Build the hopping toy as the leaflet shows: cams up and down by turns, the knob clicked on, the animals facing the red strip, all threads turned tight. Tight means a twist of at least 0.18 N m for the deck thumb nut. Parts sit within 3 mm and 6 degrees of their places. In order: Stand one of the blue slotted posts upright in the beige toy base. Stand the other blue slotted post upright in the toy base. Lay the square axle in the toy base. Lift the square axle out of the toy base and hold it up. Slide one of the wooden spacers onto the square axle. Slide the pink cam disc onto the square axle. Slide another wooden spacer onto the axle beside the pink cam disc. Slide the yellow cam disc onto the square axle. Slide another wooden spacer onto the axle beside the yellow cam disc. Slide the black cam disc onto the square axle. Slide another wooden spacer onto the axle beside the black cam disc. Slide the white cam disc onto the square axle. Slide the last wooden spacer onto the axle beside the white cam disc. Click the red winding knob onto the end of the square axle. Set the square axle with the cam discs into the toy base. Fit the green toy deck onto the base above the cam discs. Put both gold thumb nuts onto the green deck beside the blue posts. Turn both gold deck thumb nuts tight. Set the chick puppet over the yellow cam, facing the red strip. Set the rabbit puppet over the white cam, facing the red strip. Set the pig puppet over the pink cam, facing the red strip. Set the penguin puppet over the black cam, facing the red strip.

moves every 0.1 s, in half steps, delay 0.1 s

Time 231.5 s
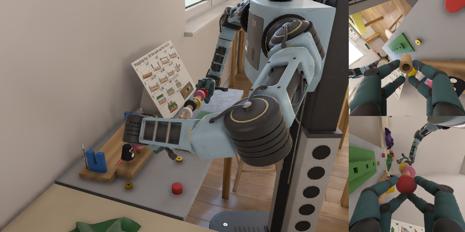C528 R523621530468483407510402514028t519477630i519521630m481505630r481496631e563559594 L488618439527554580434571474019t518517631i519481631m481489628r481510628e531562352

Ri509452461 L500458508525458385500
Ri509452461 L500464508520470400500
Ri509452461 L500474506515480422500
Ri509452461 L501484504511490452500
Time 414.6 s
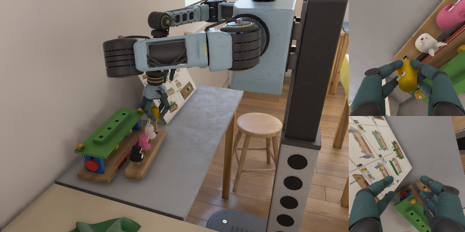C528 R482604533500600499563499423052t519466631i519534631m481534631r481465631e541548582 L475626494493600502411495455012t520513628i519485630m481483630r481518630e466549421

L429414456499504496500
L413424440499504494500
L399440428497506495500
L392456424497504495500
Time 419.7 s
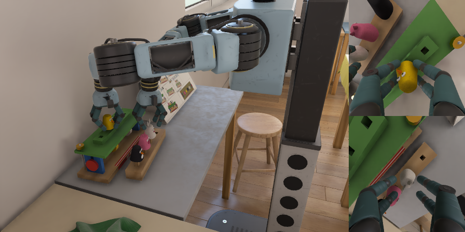C528 R472627477493600502589505546039t519472631i519528631m481528631r481473631e513558542 L437622468497600499408497460023t520519629i519480630m481478630r481523631e467547400

L504438501
L505426503
L504428501i500499501m500501500
L502446501t500501501m500500501
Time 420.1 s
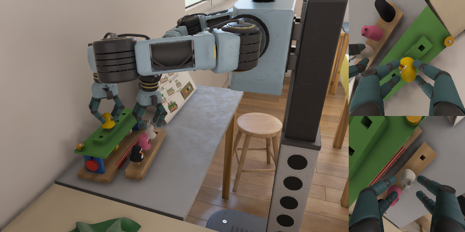C528 R472627477493600502589505546039t519472631i519528631m481528631r481473631e513558542 L437613468497600499408497460023t519519629i519479630m481478630r481523631e468543399

L502470501t500503501i500498501m500499500
Lt499504501i500498500m500498500r500501500
Lt499503501i500498500m500498500
Lt499502501
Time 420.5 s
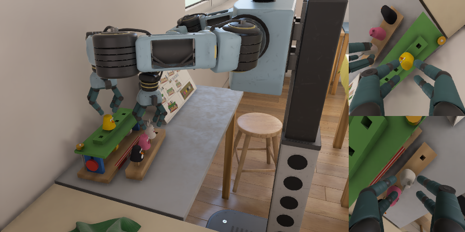C528 R472627477493600502589505546039t519472631i519528631m481528631r481473631e513558542 L437606468497600499408497460027t519522630i519478631m481477630r481523631e468541398

hold
hold
hold
R503498503 L505498503
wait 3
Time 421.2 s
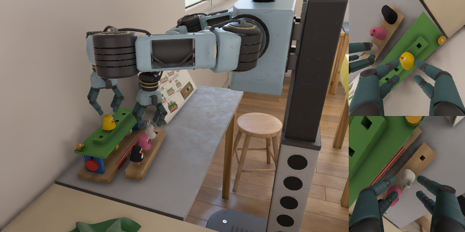C528 R472626477493600502589505546039t519472631i519528631m481528631r481473631e513558542 L438606469497600499408497460031t518524631i519477631m481476631r481524631e468541399

hold
R502512501 L493490473500496498500
R500526502 L484482446501492498500
R499542502 L479476425501490496500
R499550502 L479478423501490496500
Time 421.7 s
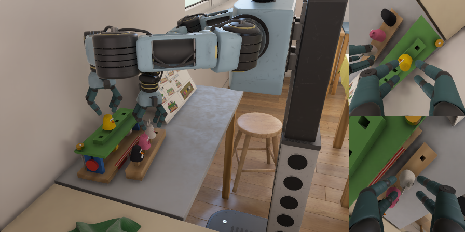C528 R472628478493600501589505546039t519472631i519528631m481528631r481473631e513559542 L436605465498600499409498458031t518524631i519477631m481476631r481524631e469541395

R499548504 L486484446
R501540506500502502500 L494490475500496498500
R501526506
L502498501
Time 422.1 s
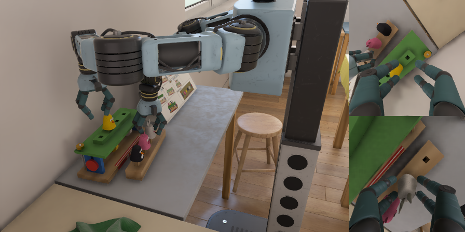C528 R471637478493600502589505545039t519472631i519528631m481528631r481473631e513562540 L433602454500600500411500454031t518524631i519477631m481476631r481524631e471540388

R502502501500500500500
Rt500506500i500494500m500494500r500506500
Rt500512500i500488500m500488500r500512500
Rt500512500i500488500m500488500r500512500
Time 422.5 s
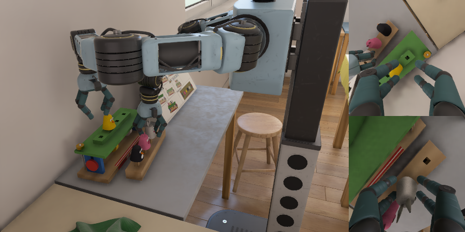C528 R471638478493600502589505545037t519474631i519527631m481527631r481474631e514563540 L433602454500600500411500454031t518524631i519477631m481476631r481524631e471540388

Rt500503499i500494498m500494498r500506498
Rt500515493i500475488m500474488r500525488
Rt500528484i500458472m500457471r500542472
R502498500t499533478i500453462m500452461r500547461
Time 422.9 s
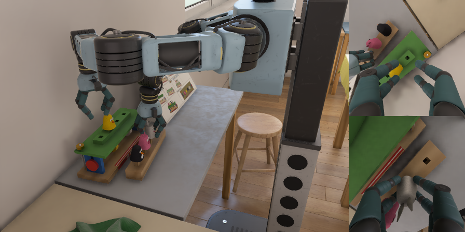C528 R471638478493600502589505545020t519482630i519518630m481519631r481482631e514563540 L433602454500600500411500454031t518524631i519477631m481476631r481524631e471540388

Rt499532480i500454463m500455464r500546463
Rt498530481
Rt498527483r500544464
Rt497527484m500456464
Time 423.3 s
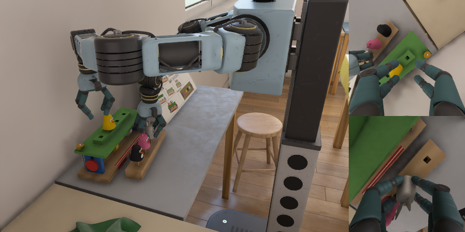C528 R471638478493600502589505545013t521487627i519516630m481515629r481485629e514563540 L433602454500600500411500454031t518524631i519477631m481476631r481524631e471540388

hold
hold
hold
hold
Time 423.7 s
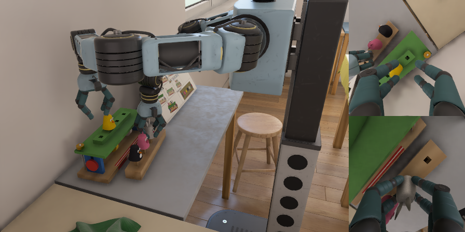C528 R471638478493600501589506545013t521487627i519516630m481515629r481485629e514563540 L433602454500600500411500454031t518524631i519477631m481476631r481524631e471540388

R502494501
R502486501
R502470501
R502452501
R502436501
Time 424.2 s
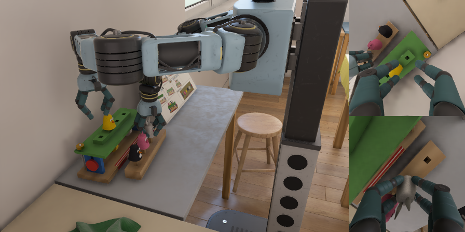C528 R471636478493600502589505545013t521488627i519516630m481515629r481485629e513562541 L433602454500600500411500454031t518524631i519477631m481476631r481524631e471540388

R501424504
R488414511500502498500
R472410521499502496500
R449412536499504494500
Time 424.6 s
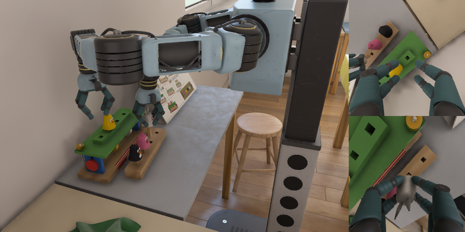C528 R470623479493600502589505545013t521488627i519516630m481515629r481485629e513556543 L433602454500600500411500454031t518524631i519477631m481476631r481524631e471540388

R429418547499506494500
R413432555498506492500t497526485m500456463r500543465
R407448556497506495500
R423468548497504495500
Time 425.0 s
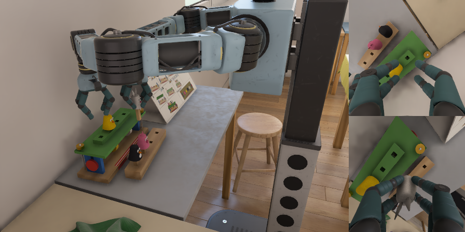C528 R459609486497600501591502542013t521487627i519516630m481515629r481485629e511550542 L433602454500600500411500454031t518524631i519477631m481476631r481524631e471540388

R445482535500504498500
R470492520
hold
hold
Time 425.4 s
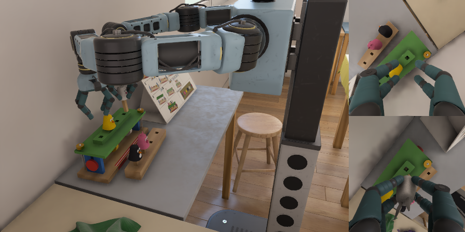C528 R447605492501600500592500540013t521487627i519516630m481515629r481485629e510547536 L433602454500600500411500454031t518524631i519477631m481476631r481524631e471540388

hold
hold
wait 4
R503502505499500504500
R501508512501500510500
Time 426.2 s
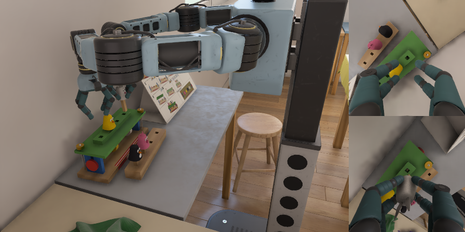C528 R447605492500600500592500540013t521487627i519516630m481515629r481485629e510547536 L433602454500600500411500454031t518524631i519477631m481476631r481524631e471540388

R500514516500500516500
R501520518501500518500t497525485i501455462m501456462r501543465
R503522514
R504520507
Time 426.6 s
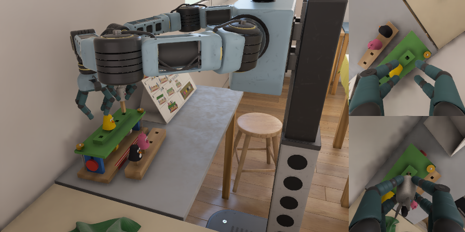C528 R446607494492600500592507540013t521487627i519516630m481515629r481485629e511548542 L433602454500600500411500454031t518524631i519477631m481476631r481524631e471540388

R502516501
R502512500500500502500
hold
hold
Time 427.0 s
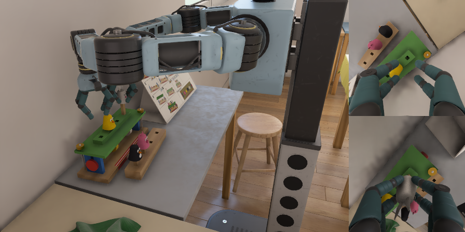C528 R446610495489599500591510540013t521487627i519516630m481515629r481485629e512550543 L433602454500600500411500454031t518524631i519477631m481476631r481524631e471540388

hold
hold
R502506501 L519508503t500504500i500495500m500496500r500504500
R502516501 L539520509
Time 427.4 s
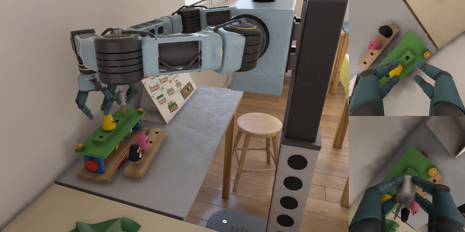C528 R446611495489599500591510540013t521487627i519516630m481515629r481485629e512550543 L434602454500600500411500454031t518524631i519477631m481476631r481524631e471540388

R502526501 L572540515
R502534501t497525486i501455462m501456461r501543465 L598554521500502500500e504510491
R502538501i501455462m501456461r501543465 L615566523t500501500
R502542501i501455462m501456461r501543465 L619570524
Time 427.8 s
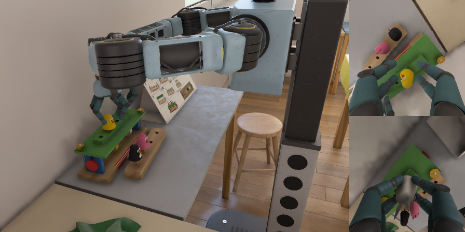C528 R446615495489599500591510540013t521487627i519516630m481515629r481485629e512552543 L446610457500600500411500454039t518528631i519472631m481473631r481528631e472542386

R502538501i501455462m501456461r501544465 L613572523
R502530501t498520490i501463474m501463474r501536477 L598568521502502500500
Rt499507498i501485494m501485494r501514495 L565558512
R502508501t500499500i500501500m500501500r500499500 L535542508
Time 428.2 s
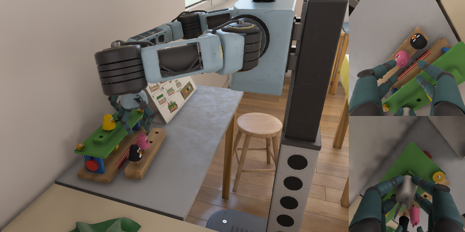C528 R446621495489599500591510540013t521487627i519516630m481515629r481485629e512555542 L464622461499600500411499455040t518528631i519472631m481472631r481528631e472546387

Rt500497500i500503500m500503500r500497500 L513524503
Ri500503500m500503500r500497500
Rm500502500
hold
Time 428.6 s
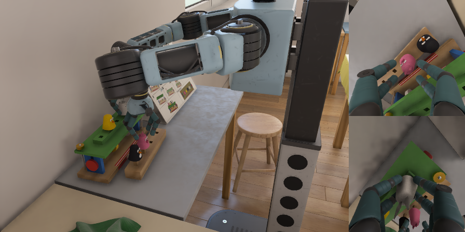C528 R446622495489599500591510540021t522483628i519520630m481519630r481481630e512555542 L467627461500600500411500455040t518528631i519472631m481472631r481528631e471548388

Rt499500500
R502498501
R504490501r500501499
R504478501
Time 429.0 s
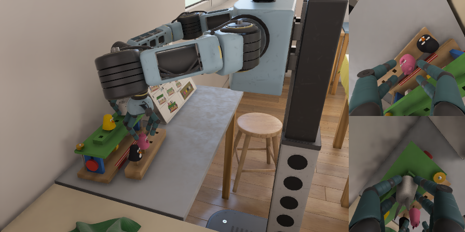C528 R446622495489599500591510540021t521483628i519520630m481520630r481480630e512555542 L467627461500600500411500455040t518528631i519472631m481472631r481528631e471549388

R506456500
R511438501
R513420501m500500499r500499500
R513416501t499497502i500502501m500502501r500497502
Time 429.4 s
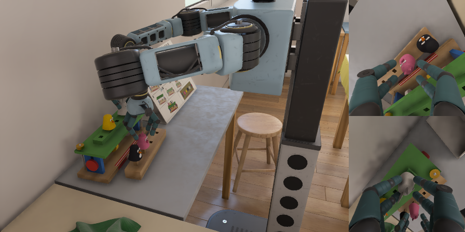C528 R447614495489599500591510540021t521483628i519520630m481520630r481481629e512552543 L467627461500600500411500455040t518528631i519472631m481472631r481528631e471548388

R511424501t499495502i500503501m500503501r500496502
R508440500t499495502m500503501
R506464500t499496502m500503501r500498501
hold
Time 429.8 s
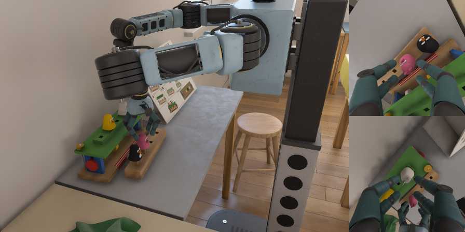C528 R448602495489599500591510540028t520478630i519523631m481522630r481477631e512546546 L467627461500600500411500455040t518528631i519472631m481472631r481528631e471548388

Ri500501500r500499500
Rr500499500 L502500501
hold
L502502501
L502512500
L500524500498502500500
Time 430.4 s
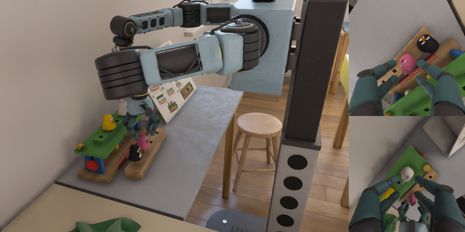C528 R448601495489599500591510540031t519476631i519524631m481524631r481476631e512545546 L467627461500600500411500455040t518528631i519472631m481472631r481528631e471549388

L500538502
L500548502
L500548502500502500500
L500540500500502500500t500494500i500505500m500505500r500494500
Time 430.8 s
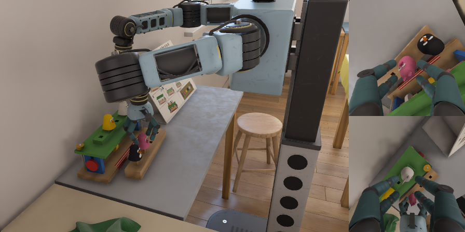C528 R448601495489599500591510540031t519476631i519524631m481524631r481476631e512545546 L466633461500600499410500456040t518528631i519472631m481472631r481528631e471551390

L502524500t500488500i500511500m500511500r500488500
Lt500488500i500511500m500511500r500488500
L502502501t500495500i500511500m500510500r500490500
Lt500494498i500509498m500510497r500491497
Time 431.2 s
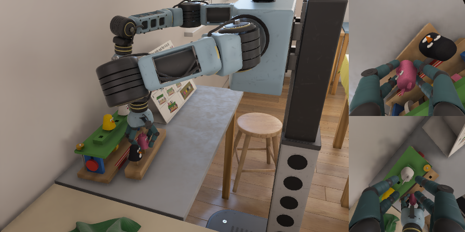C528 R448601495489599500591510540031t519476631i519524631m481524631r481476631e512545546 L466638461500600499410500457024t518519631i519479631m481479631r481520631e471554391

Lt500479490i500529485m500531484r500470484
Lt500467480i500544468m500545467r500454466
Lt500466477i500547461m500548461r500452459
L502498501t499469480i500546462r500453460
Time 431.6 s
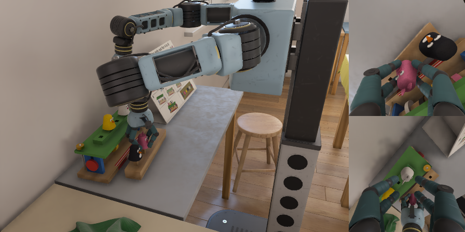C528 R448601495489599500591510540031t519476631i519524631m481524631r481476631e512545546 L466638461500600500410500457016t520515629i519483630m481482630r481517631e471554391

L502490501t498471483
L502480501t497472483
L502464500
L502446500e499472496
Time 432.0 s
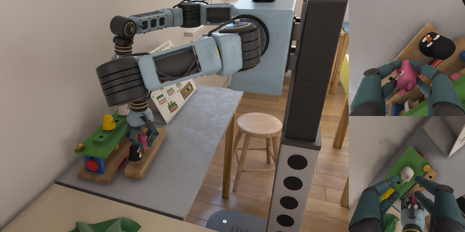C528 R448601495489599500591510540031t519476631i519524631m481524631r481476631e512545546 L466637461500600500410500457013t521513628i519483630m481483630r481517630e471553391

L502428500
L498412500
L478402495500502500500
L452400489
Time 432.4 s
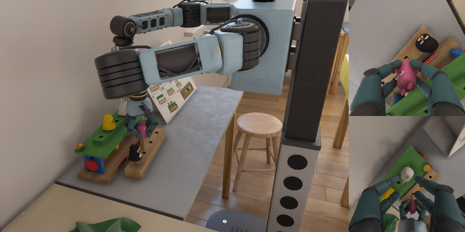C528 R448601495489599500591510540031t519476631i519524631m481524631r481476631e512545546 L466626461500600500410500457013t521513628i519483630m481483630r481517630e471548389

L420410485500504500500
L393426484
L375444488500504500500
L372460493500504500500
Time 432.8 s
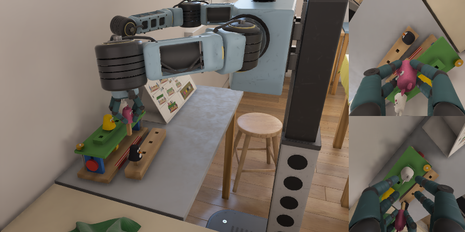C528 R448601495489599500591510540031t519476631i519524631m481524631r481476631e512545546 L454610459500600500409500458013t521513628i519483630m481483630r481517630e472542386

L394478498t497473484i501545462m501546462r501454460
L424490501
R504498501 L459496502
hold
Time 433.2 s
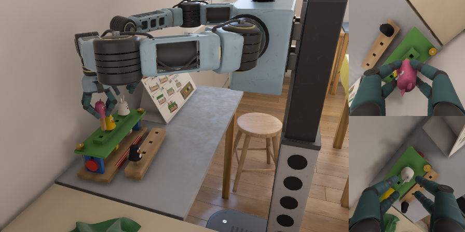C528 R448601495489599500591510540031t519476631i519524631m481524631r481476631e512545546 L434605458501600500408501460013t521513628i519483630m481483630r481517630e470541391

hold
Li501545462m501546461r501454460
Li501545462m501546461r501453460
Li501545462m501546461r501453460
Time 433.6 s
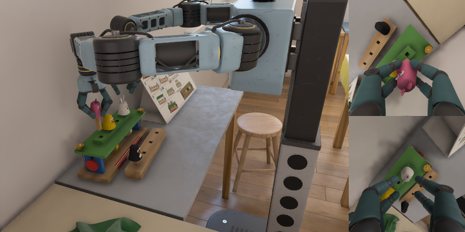C528 R448601495489599500591510540031t519476631i519524631m481524631r481476631e512545546 L432605458500600500408500460013t521513628i519483630m481483630r481517630e470541392

Lt497473485i501545462m501546461r501453460
Li501545462m501546461r501453460
Li502545462m502546461r501453460
Li502545462m502546461r502453459
Li502545462m502546461r502453459
Li502545462m502546461r502453460
Li502545462m502546461r502453460
L502500500i502545462m502546461r502453460
L503504495500502500500i502545462m502546461r502453459
L506508490i502545462m502546461r502453459
L509514485i502545462m502546461r502453459e502498493
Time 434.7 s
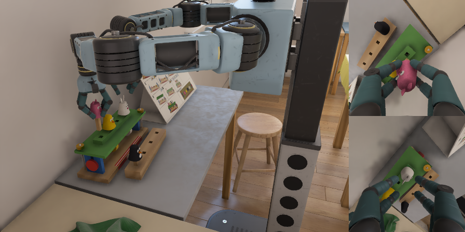C528 R448601495489599500591510540031t519476631i519524631m481524631r481476631e512545546 L432605458500600500408500460013t520513628i519484630m481483630r481517630e470541391

L508520483500502500500i502545462m502546461r502453459
L507522486i502545462m502546461r502453459
L504522493i502545462m502546460r502453459
L504518499t496473485i502545462m502546460r502453459
